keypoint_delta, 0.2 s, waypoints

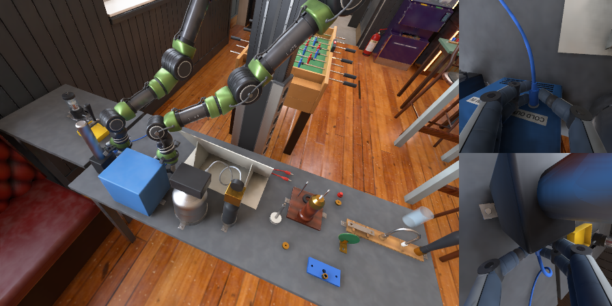R -465 796 637, -53 82 21, -74 -57 35, 7, tips 0 -11 143, 12 15 146, -12 12 146. L -220 768 537, -32 95 8, 84 32 -44, 8, tips 0 12 144, 12 -13 146, -12 -15 146. Base. Camera 862, 7 76 65, 100 -10 0

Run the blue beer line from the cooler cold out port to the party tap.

R494499487493495501504503496t500522488i500479490m500480490 L495499487492497501506502494t500481491i500516493m500516494
